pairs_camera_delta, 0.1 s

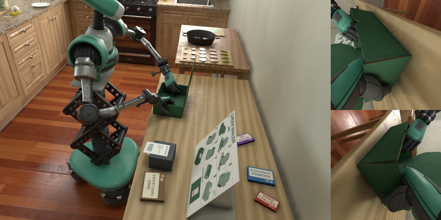R 22 17 1566, 54 75 38, 21 -56 80, 10, tips 14 38 122, 21 63 125, 4 63 125, -13 62 121, -28 61 109. L 76 -124 1777, 66 64 40, 16 -64 75, 6, tips 14 -36 124, 21 -57 124, 4 -57 124, -12 -65 121, -28 -57 109. Base. Camera 935, 5 -82 -57

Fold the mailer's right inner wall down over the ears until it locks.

R: position x=+1 y=+6 z=-3 rotation rx=+0.4 ry=-0.2 rz=-0.3 grip=-10 thumb thumb_x=+7 thumb_y=+25 thumb_z=-12 index index_x=-1 index_y=-22 index_z=-9 middle middle_x=+0 middle_y=-10 middle_z=-4 ring ring_x=+0 ring_y=-5 ring_z=-2 little little_x=+0 little_y=+0 little_z=+0 | L: position x=+3 y=+13 z=+11 rotation rx=-0.2 ry=+1.4 rz=-1.9 grip=-5 thumb thumb_x=+6 thumb_y=-36 thumb_z=-20 index index_x=-1 index_y=+16 index_z=-8 middle middle_x=+0 middle_y=+8 middle_z=-4 ring ring_x=+0 ring_y=+4 ring_z=-1 little little_x=+0 little_y=+1 little_z=+0 | base forward=+0 left=+0 turn_left=+0.0
